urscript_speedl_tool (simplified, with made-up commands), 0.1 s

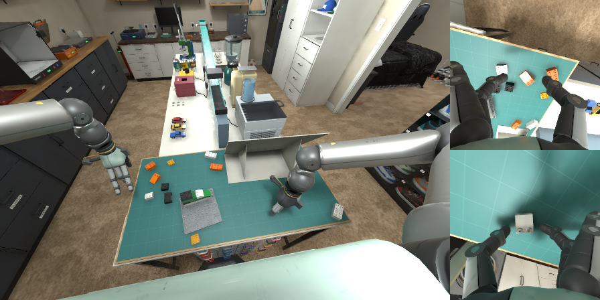R 242 657 240, 0 100 0, 79 0 61, 51, tips 0 -35 145, 23 100 132, 0 33 146, -23 102 129. L -420 555 353, 0 100 0, -31 0 95, 60, tips 0 39 145, 23 -101 131, 0 -38 146, -23 -101 130. Base. Camera 696, 0 76 65, 100 0 0

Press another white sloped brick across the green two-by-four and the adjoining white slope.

right: speedl(in_tool([0.005, -0.005, 0.029, 0.00, 0.00, 0.00]), a=5)
right: rq_move(170)
right: set_thumb([0.000, 0.010, 0.000])
right: set_index([0.000, 0.000, 0.000])
right: set_middle([0.000, 0.000, 0.000])
right: set_ring([0.000, 0.000, 0.000])
left: speedl(in_tool([0.000, 0.000, 0.000, 0.00, 0.00, 0.00]), a=5)
left: rq_move(133)
left: set_thumb([0.000, 0.000, 0.000])
left: set_index([0.000, 0.000, 0.000])
left: set_middle([0.000, 0.000, 0.000])
left: set_ring([0.000, 0.000, 0.000])
set_base([0.000, 0.000, 0.00])
